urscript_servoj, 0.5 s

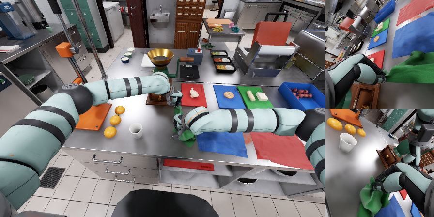R joints 70 43 -80 119 61 -82 98, 413 -30 1000, 0 0 -100, 90 43 0, 0, tips 14 35 105, 19 45 106, 3 40 105. L joints 76 30 -76 74 86 -52 28, 557 -17 1008, 0 0 -100, -66 75 0, 0, tips 11 -34 105, 16 -44 106, 4 -36 104. Torso joints 358. Base. Head 6 46. Camera 89 7 1488, 67 7 -74, 10 -100 0
servoj([1.2168, 0.7484, -1.3922, 2.0773, 1.0561, -1.4333, 1.7040]) # right
rq_move(255) # right
set_thumb([0.014, 0.035, 0.105]) # right
set_index([0.019, 0.045, 0.106]) # right
set_middle([0.003, 0.040, 0.105]) # right
servoj([1.3319, 0.5249, -1.3250, 1.2996, 1.5070, -0.9068, 0.4944]) # left
rq_move(255) # left
set_thumb([0.011, -0.034, 0.105]) # left
set_index([0.016, -0.044, 0.106]) # left
set_middle([0.004, -0.036, 0.104]) # left
set_torso([0.358])
set_base([0.000, 0.000, 0.0000])
set_head([0.0982, 0.7995])

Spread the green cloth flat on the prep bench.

servoj([1.1590, 0.5619, -1.4445, 1.9228, 0.9323, -1.4515, 1.7814]) # right
set_thumb([0.015, 0.053, 0.098]) # right
set_index([0.017, 0.034, 0.101]) # right
set_middle([0.004, 0.034, 0.102]) # right
servoj([1.2179, 0.6017, -1.3427, 1.3346, 1.4194, -0.8120, 0.4596]) # left
set_thumb([0.015, -0.054, 0.097]) # left
set_index([0.016, -0.030, 0.100]) # left
set_middle([0.004, -0.032, 0.102]) # left
set_head([0.1002, 0.7989])
